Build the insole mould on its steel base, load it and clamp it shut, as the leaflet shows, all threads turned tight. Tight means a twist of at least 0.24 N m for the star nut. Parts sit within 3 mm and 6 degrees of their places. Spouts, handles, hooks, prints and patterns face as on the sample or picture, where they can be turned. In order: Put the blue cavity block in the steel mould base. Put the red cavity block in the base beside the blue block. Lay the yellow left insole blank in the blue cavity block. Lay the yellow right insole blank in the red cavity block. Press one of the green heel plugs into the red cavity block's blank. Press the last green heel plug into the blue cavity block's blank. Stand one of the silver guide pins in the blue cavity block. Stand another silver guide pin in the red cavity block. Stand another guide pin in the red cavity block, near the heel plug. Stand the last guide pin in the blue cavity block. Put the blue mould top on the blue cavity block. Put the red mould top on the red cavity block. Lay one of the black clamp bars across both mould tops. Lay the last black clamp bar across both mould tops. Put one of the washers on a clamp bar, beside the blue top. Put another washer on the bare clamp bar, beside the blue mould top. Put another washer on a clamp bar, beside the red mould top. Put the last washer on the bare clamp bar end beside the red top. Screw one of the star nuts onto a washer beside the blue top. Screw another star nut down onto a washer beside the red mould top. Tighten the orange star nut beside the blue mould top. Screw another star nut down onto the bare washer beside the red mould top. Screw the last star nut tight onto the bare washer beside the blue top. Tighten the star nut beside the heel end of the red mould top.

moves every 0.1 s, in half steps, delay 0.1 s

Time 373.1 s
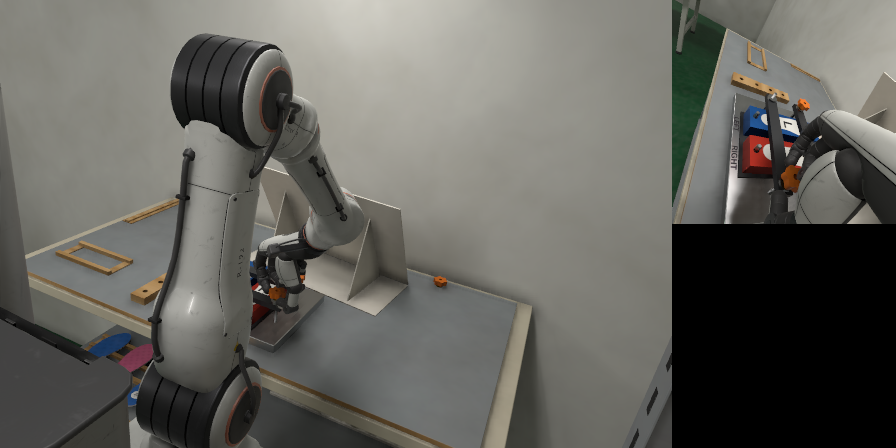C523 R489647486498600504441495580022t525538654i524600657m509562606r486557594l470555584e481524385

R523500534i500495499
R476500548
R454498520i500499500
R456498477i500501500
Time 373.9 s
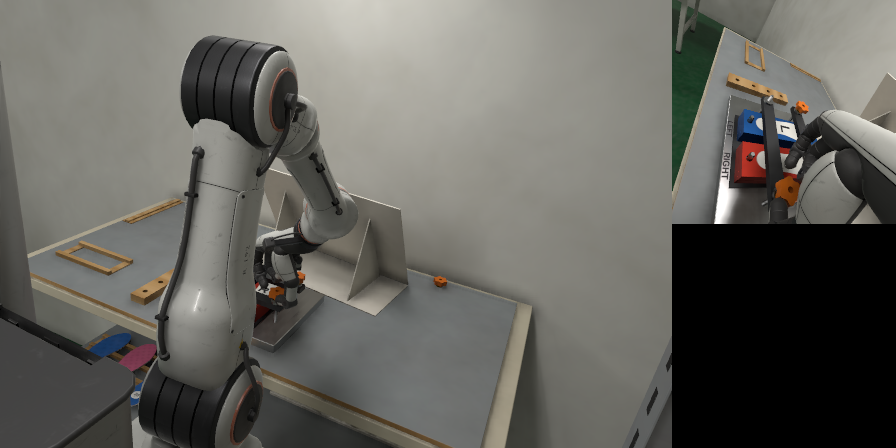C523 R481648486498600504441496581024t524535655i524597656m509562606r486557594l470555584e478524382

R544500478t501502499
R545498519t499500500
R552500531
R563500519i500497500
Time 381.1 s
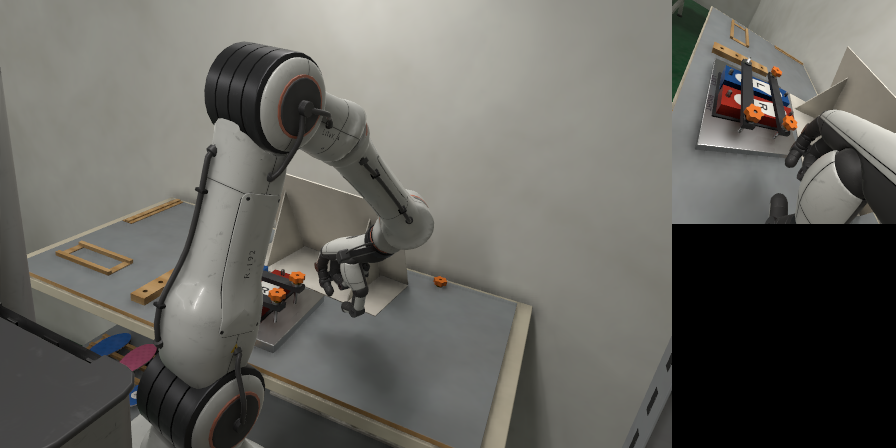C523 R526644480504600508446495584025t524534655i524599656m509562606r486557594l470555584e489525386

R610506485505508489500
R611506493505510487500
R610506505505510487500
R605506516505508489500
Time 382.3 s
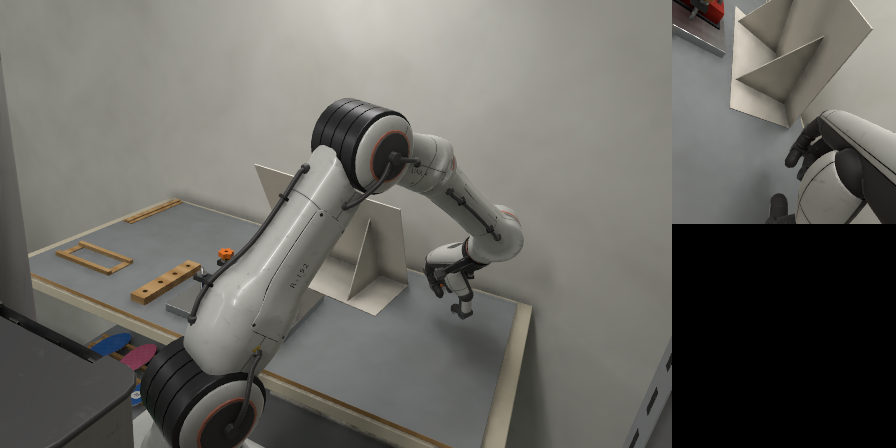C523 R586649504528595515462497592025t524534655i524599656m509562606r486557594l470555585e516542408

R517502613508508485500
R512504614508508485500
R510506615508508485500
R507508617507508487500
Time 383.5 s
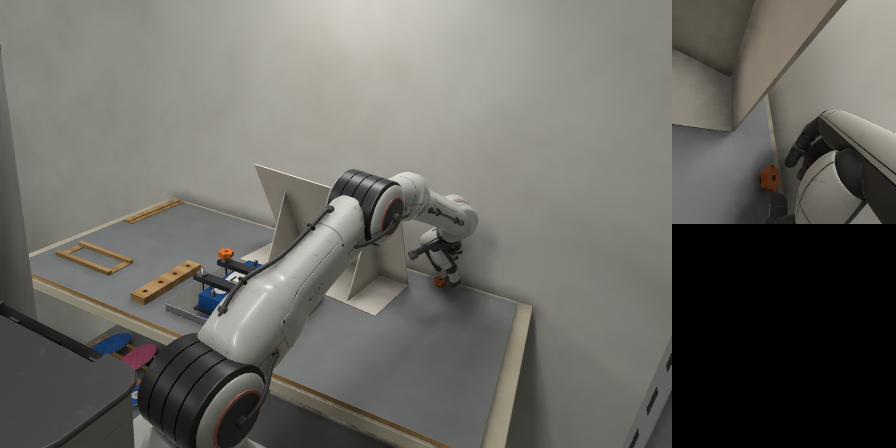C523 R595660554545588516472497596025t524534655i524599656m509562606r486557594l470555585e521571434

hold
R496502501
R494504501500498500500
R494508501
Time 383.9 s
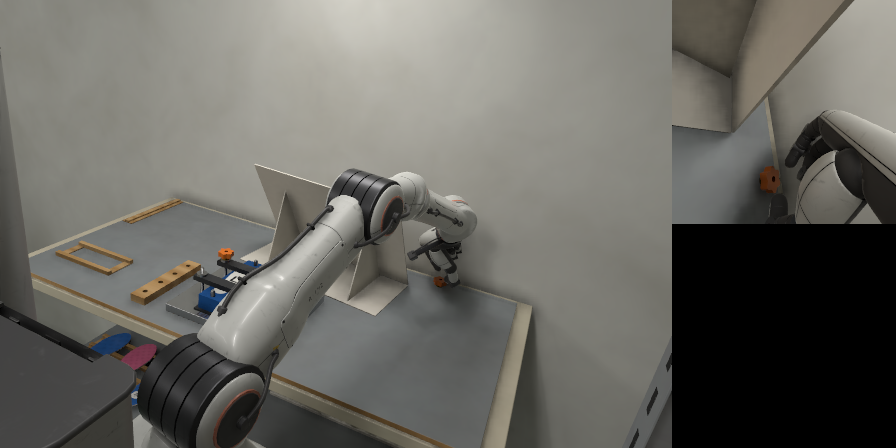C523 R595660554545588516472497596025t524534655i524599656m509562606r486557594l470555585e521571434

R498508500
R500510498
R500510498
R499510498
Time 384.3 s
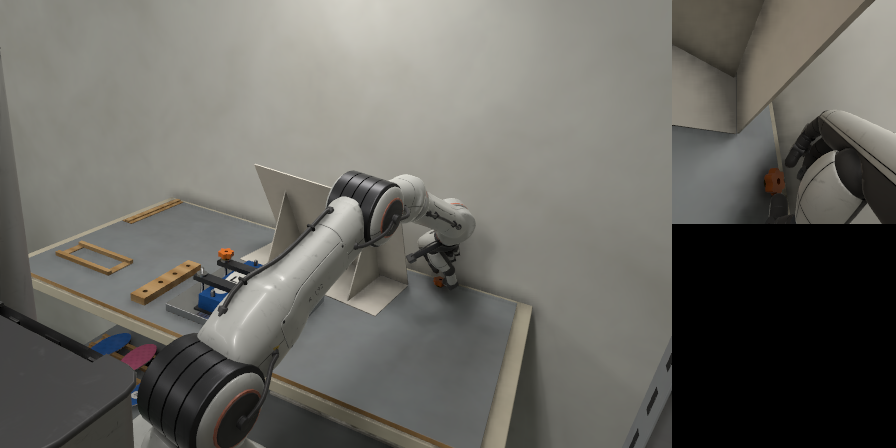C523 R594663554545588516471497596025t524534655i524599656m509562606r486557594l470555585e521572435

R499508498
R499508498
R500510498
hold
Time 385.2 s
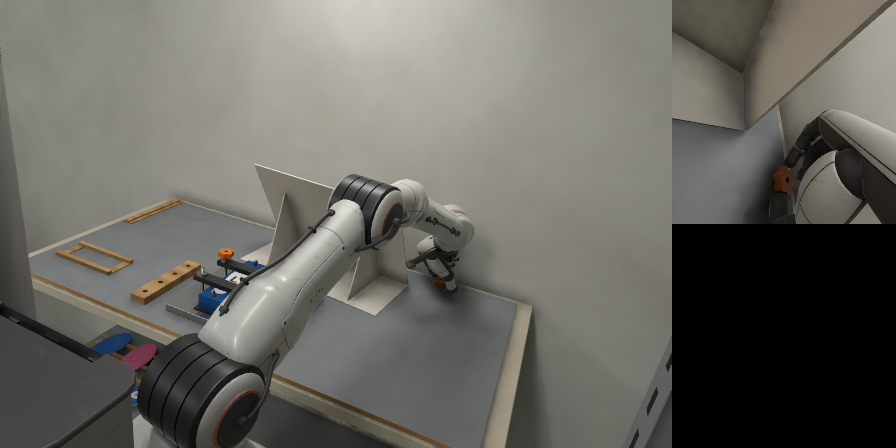C523 R594666554545588516471497596025t524534655i524599656m509562606r486557594l470555585e521573435

Ri501489500
Rt500503500i500495500
Rt500498499i500500499
Rt500502498i501498498m500500497r500500497l500500498
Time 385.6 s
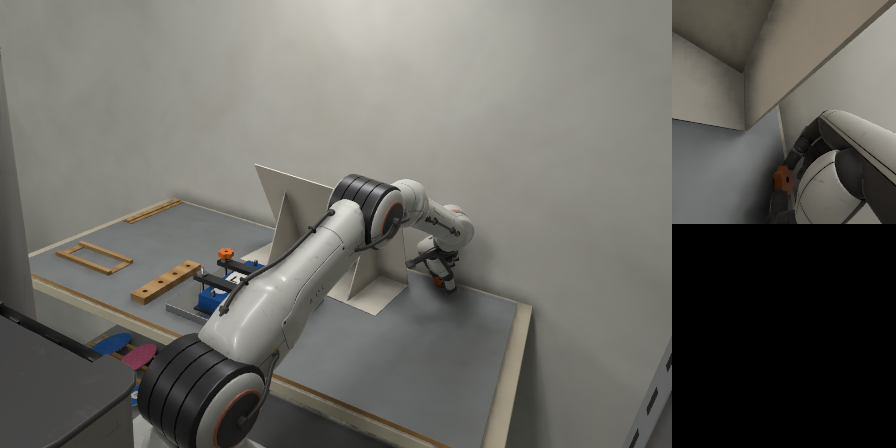C523 R594665554545588516471497596017t524539655i524592657m509562606r486557594l470555585e521573435

Rt500505497i501495497m500499495r500500496l501500496
Rt500506498r500500496l501501496
Rt501507498i501493498m500500495r500500496l501501496
Rt501507499m500500495r500500496l501501496
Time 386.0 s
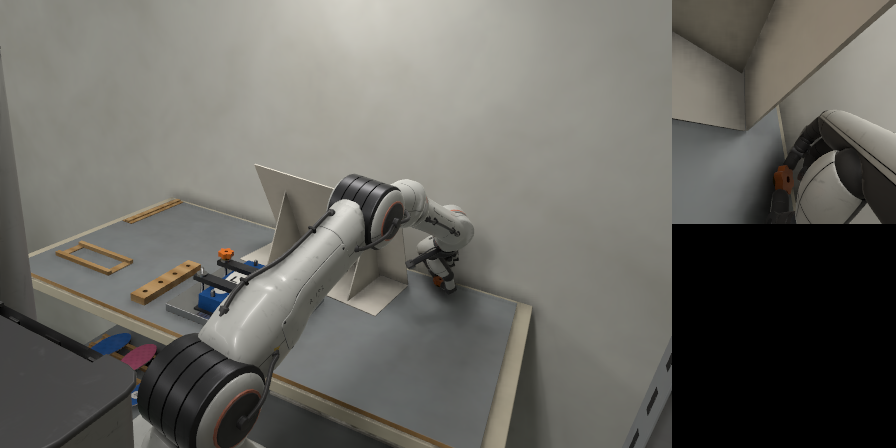C523 R594666554545588516471497596015t524540653i525591655m509561601r486557590l470556581e521573435

Rr500501496
Rm500500496r500501496l500501497
Rm500500496r500501496l500501497
R499492498
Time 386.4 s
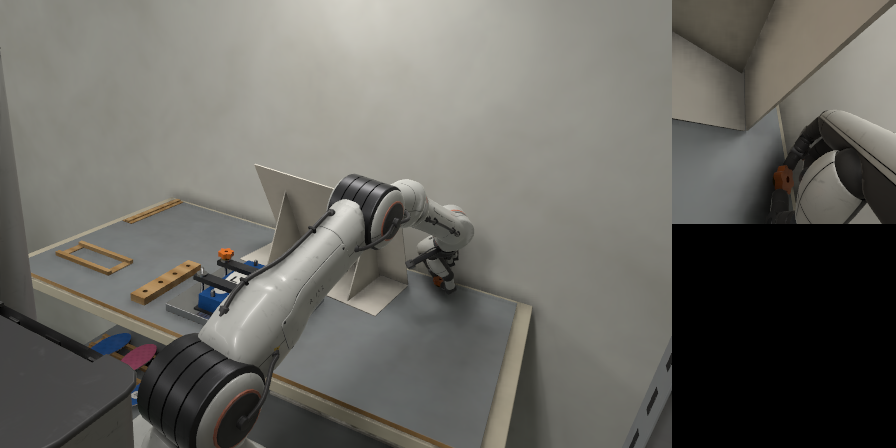C523 R594666554545588516471497596015t524540654i525591656m509561594r486558584l470558576e521573435

R496470493m500501496r500501497l500501497
R493442488
R486414482500496500500m500501497r499502498l500501498
R479400477500494500500m500502498l500501499
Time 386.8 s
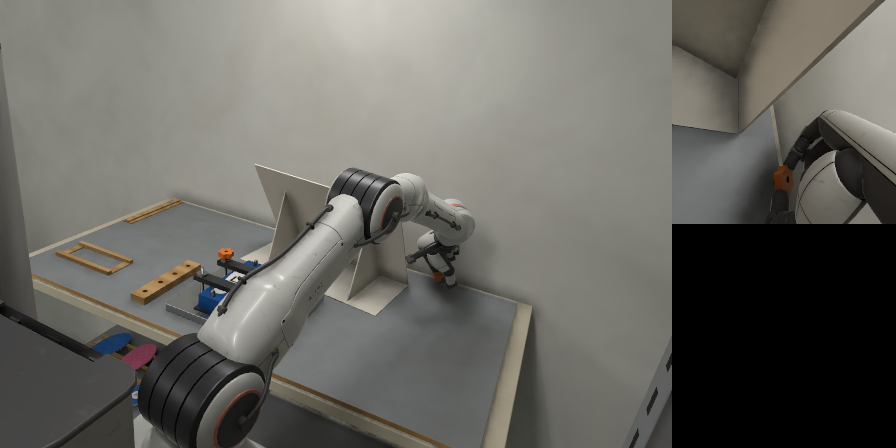C523 R593657553545588517471497596016t524540654i525591656m509562591r486558581l469559573e519566432

R474394471500492500500
R470394468500490502500r500502499
R467396467500488502500
R462398469498488501500
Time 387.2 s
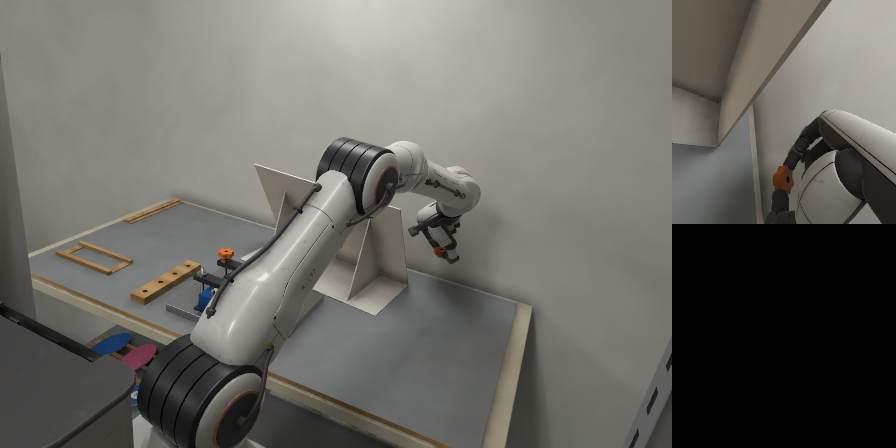C523 R587635548544587521464496593017t524540654i525591656m509564589r486560580l469559572e514552424

R458400468498488501500
R454404467498486501500
R447408463498486501500
R439414463498488501500
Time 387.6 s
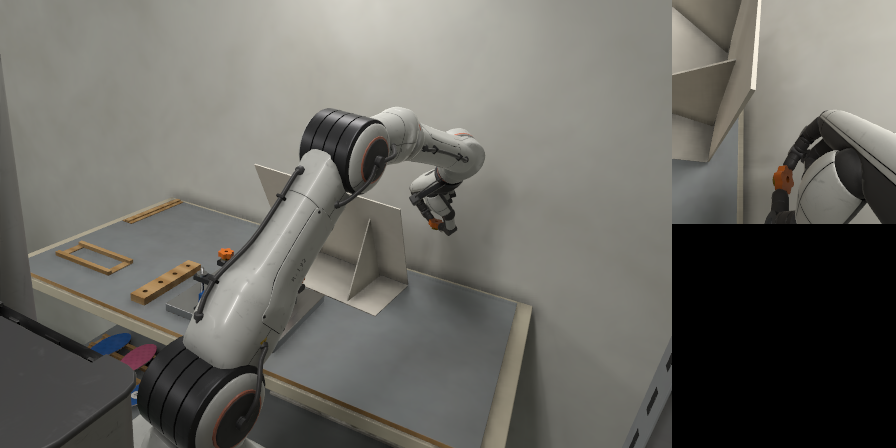C523 R578614541542587525455496589017t524540654i525591656m509564589r486561580l469559572e507542415

R429420463498486501500
R420432463497486503500
R410444462497486503500
R404456461498486501500
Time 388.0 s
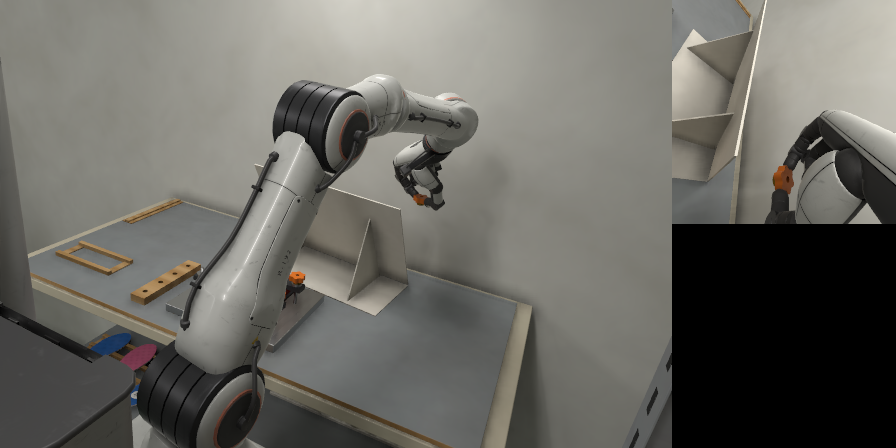C523 R562599534540587529447497585017t524540654i525591656m509564589r486561580l469559572e498533405

R398470462500486502500
R398482464500486502500
R395494465498486501500
R393502467497484503500
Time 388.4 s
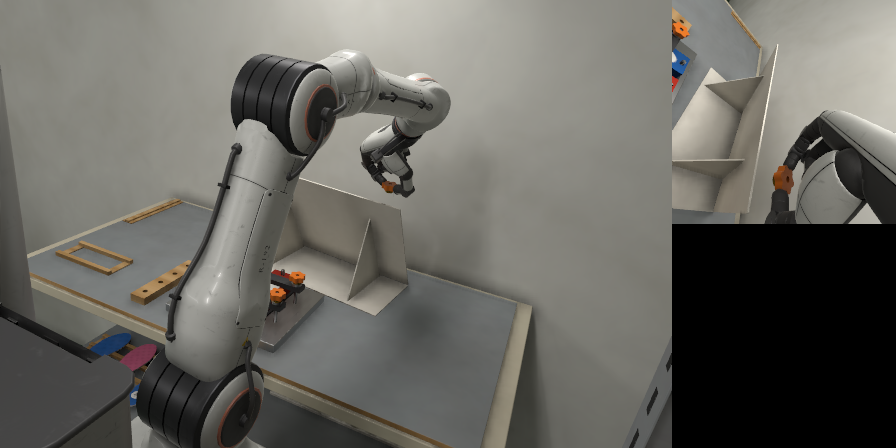C523 R537593526537587533437497578017t524540654i525591656m509564589r486561580l469559572e487527393

R394512469497484503500
R394518469498484501500
R396526471498484501500
R395530473500484502500
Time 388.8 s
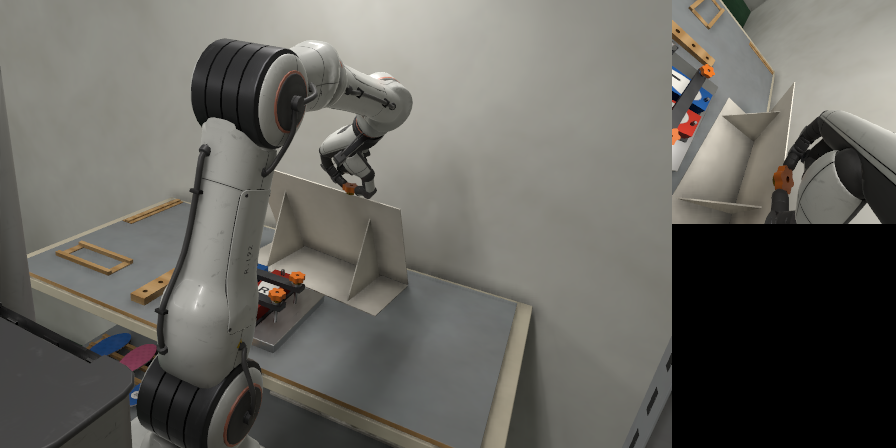C523 R517596521533587536430497571017t524540654i525591656m509564589r486561580l469559572e480524384

R399536474500484502500
R401538475499484504500
R403542477497482503500
R404548480498482501500
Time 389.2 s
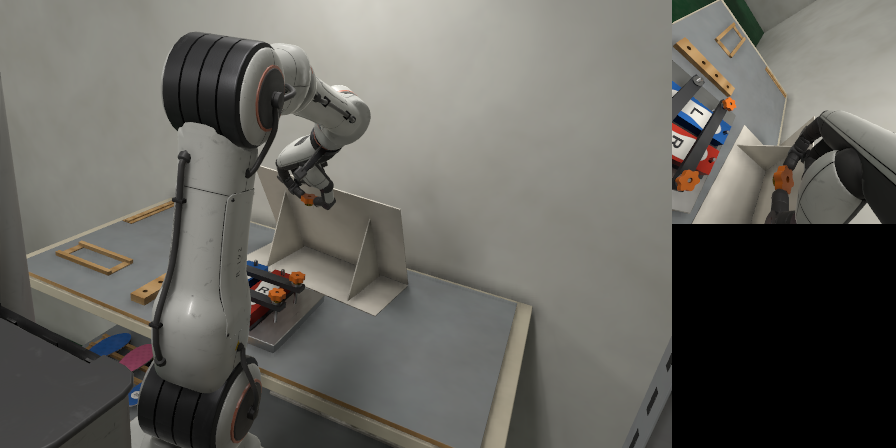C523 R495604517528587539422497563017t524540654i525591656m509564589r486561580l469559572e476523378

R406552482500482502500
R406554482500482502500
R410554481500484502500
R410558483500484502500
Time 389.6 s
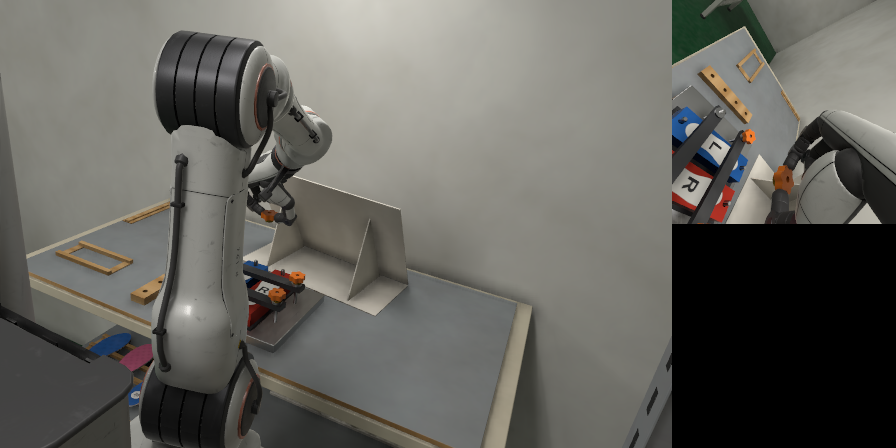C523 R474616513523588542415498552017t524540654i525591656m509564589r486561580l469559572e475523378

R411560483501482502500
R415562486501484502500
R417566487500486502500
R423566488500490502500
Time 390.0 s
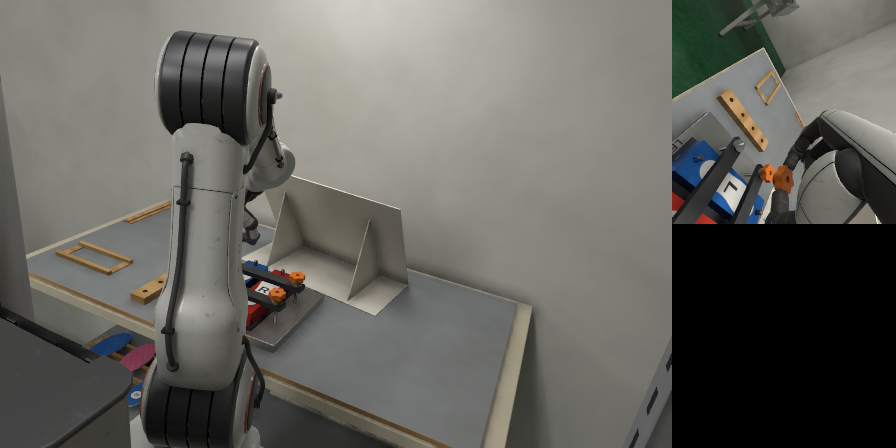C523 R455629511519588544409498542017t524540654i525591656m509564589r486561580l469559572e474524383

R443562491501494502500
R466548494
R486526497
R499508498500498502500
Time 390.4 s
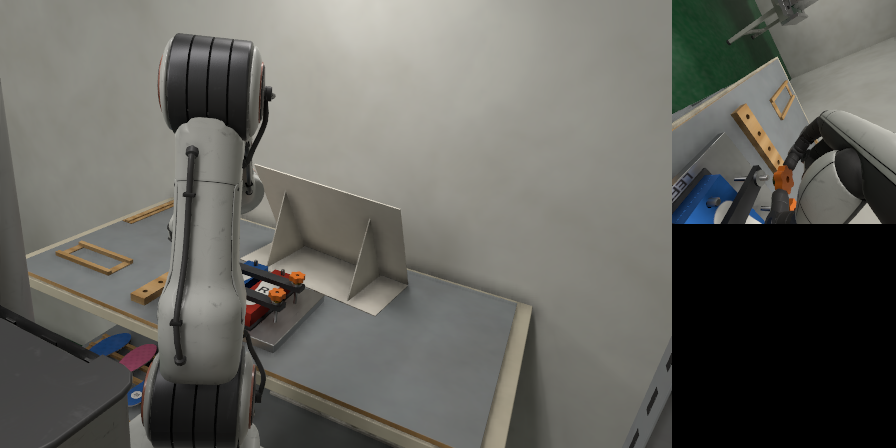C523 R443642510517588545408498539017t524540654i525591656m509564589r486561580l469559572e473525388

hold
hold
hold
hold
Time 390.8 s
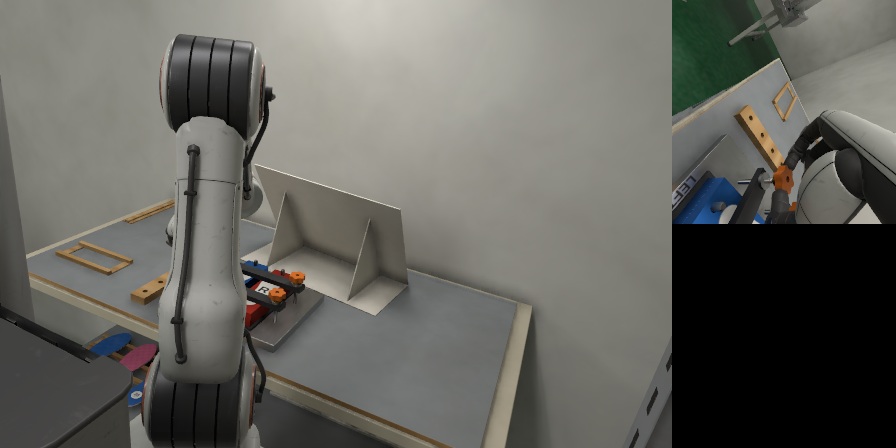C523 R443642510516588545408497538017t524540654i525591656m509564589r486561580l469559572e473525389

R502498499
hold
R502498499
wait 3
R502500499
R502502499
R503506497
R501508496
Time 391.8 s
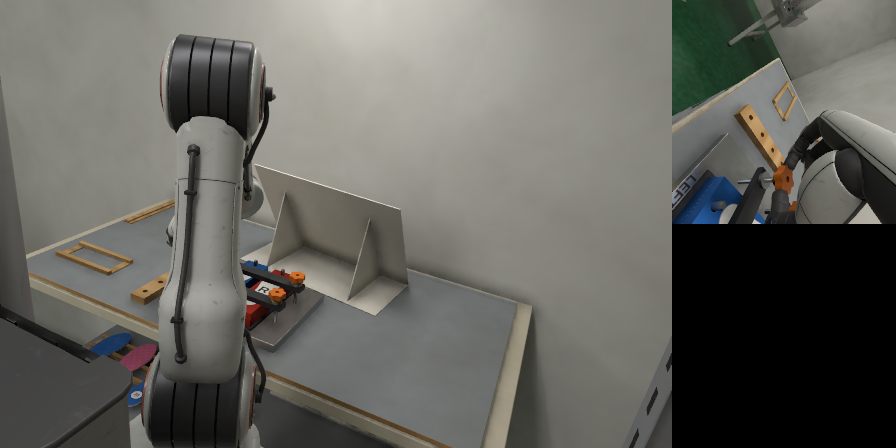C523 R444643510516588545408497538017t524540654i525591656m509564589r486561580l469559572e473525389

R500508498
R500508498
R502508499t502507498
R502508499
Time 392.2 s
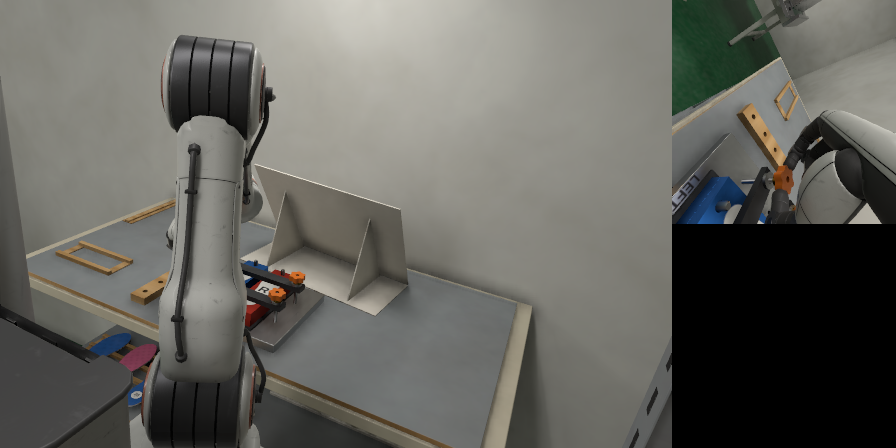C523 R443645510516588545408497538017t525540654i525591656m509564589r486561580l469559572e472525391

R502506499
R501504496
hold
R502502499
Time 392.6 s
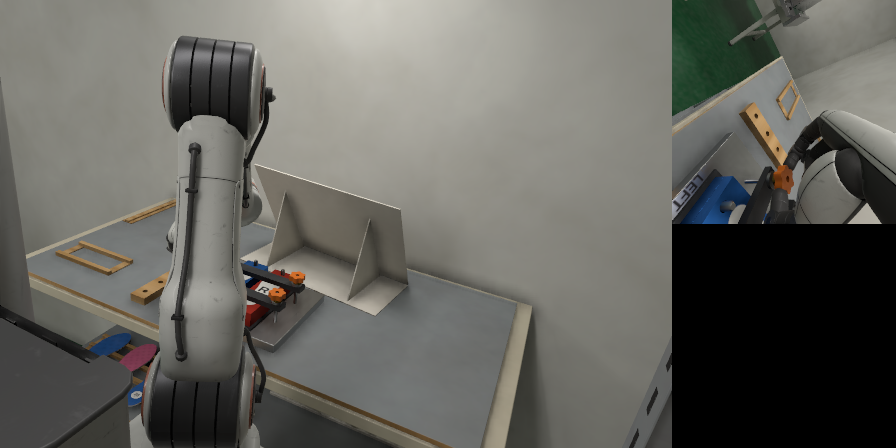C523 R443646510516588545408497538016t525540654i525591656m509564589r486561580l469559572e472525391

R502498499
hold
hold
hold
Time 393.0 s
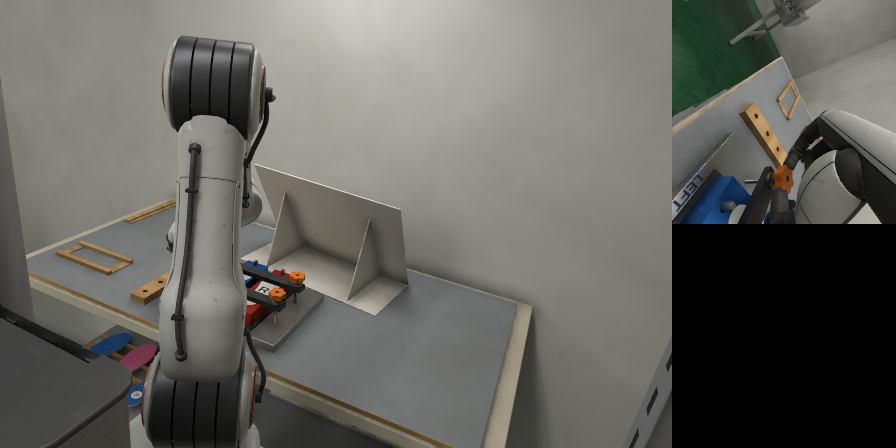C523 R443646510516588545408497538016t525540654i525591656m509564589r486561580l469559572e472525391

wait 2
R500498500488500505500t500503499i500497499
R502498500477500511500t500499500i500499500
R502498500473500512500i500501500
R502498500470500514500t500499500i500502500
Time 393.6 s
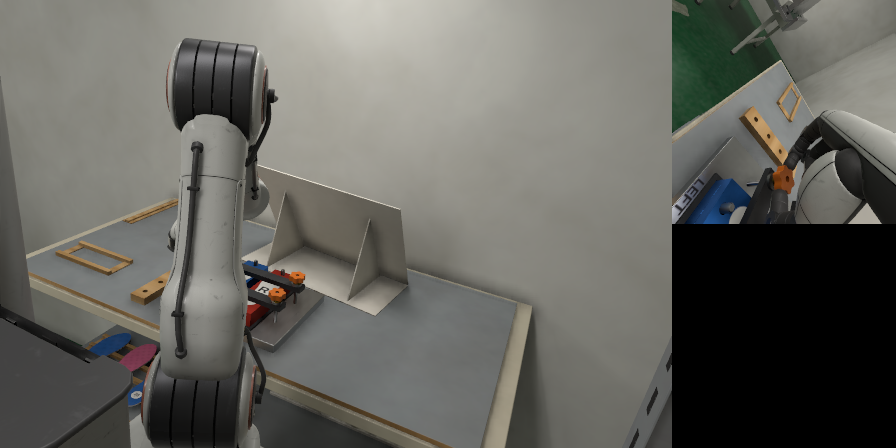C523 R443646510510594533408497538018t525539654i525592656m509564589r486561580l469559572e473527396

R502498500468500513500t500498500i500502500
R504498501468500513500t500497500i500503500
R502500500471500512500
R501500496473500512500t500499500i500502500m500499503r500499502l500499502
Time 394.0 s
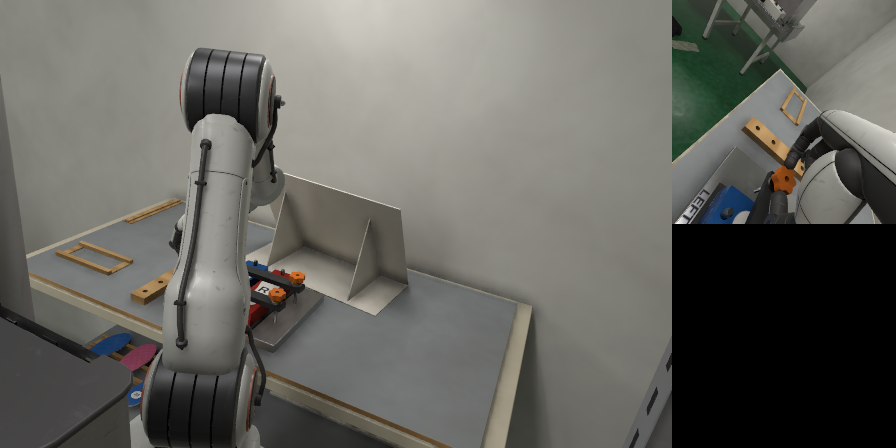C523 R443647509501599511408497539023t525536654i525595656m509564589r486561580l469559572e474530406

R491500477484500508500t499500500m500498509r500496505l501498505
R485500458i499501500m500497511r500497509l502496506
R501498459m500499510r500500506l501498507
R523496479m500500507r500500504
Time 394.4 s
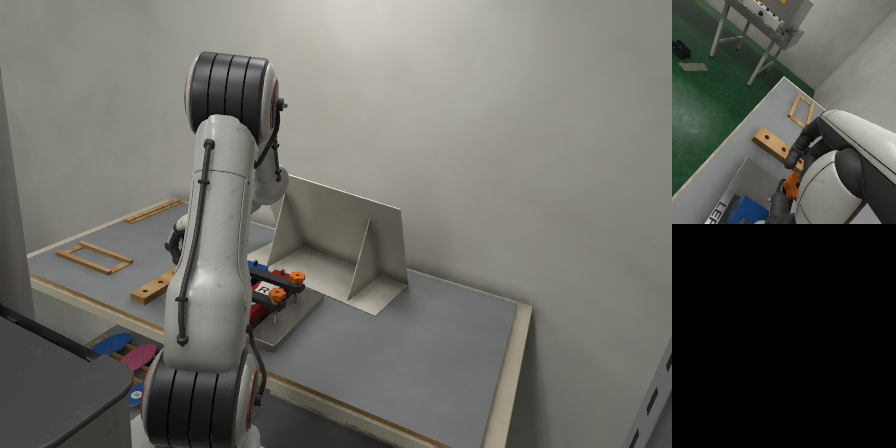C523 R441647502498600504408496539022t524536654i524596656m509561600r486558588l470556579e474530404

R525498516m500501505r500500503l500500504
R516498545498500500500r500500503
R528498554r500500503l500500502
R542498549r500500503l501500502
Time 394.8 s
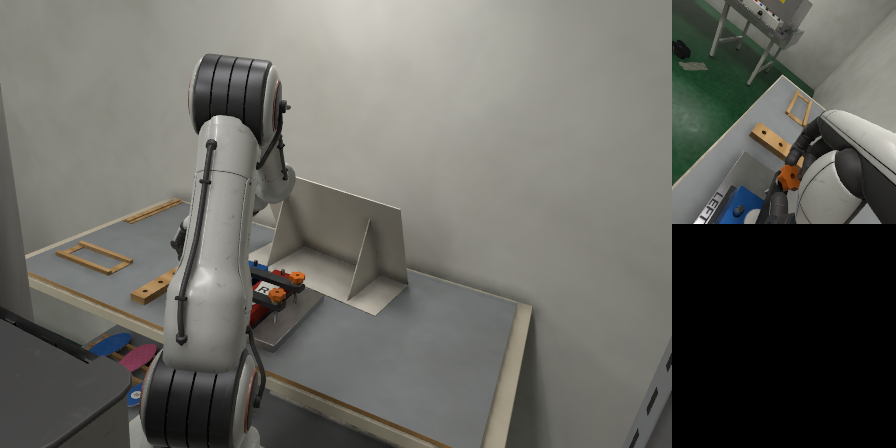C523 R446647509498600503408497539024t524536654i523601657m509562605r486558591l469556583e476532410

R503500540r500499502
R454500528i501496499
R448500494i500499500
R473498457
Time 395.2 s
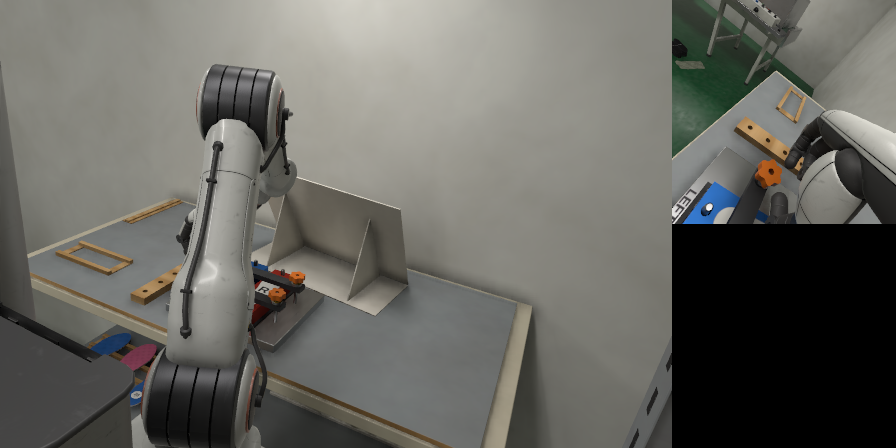C523 R442647514498600502408497539022t523536654i524596656m509562605r486557593l470556584e475534414

R472496444i500501500
R461498448t503503500
R496498456
R543500467t502507499
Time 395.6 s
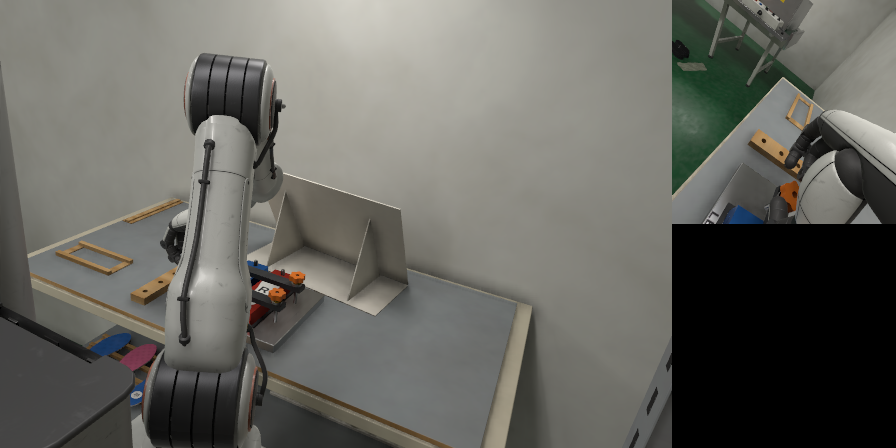C523 R440647503498600503408497539023t524536655i524597656m509562605r486557593l470556584e474530406

R551498504t501502499
R530498540t499500500
R528500554t499499500
R540498548i499497499
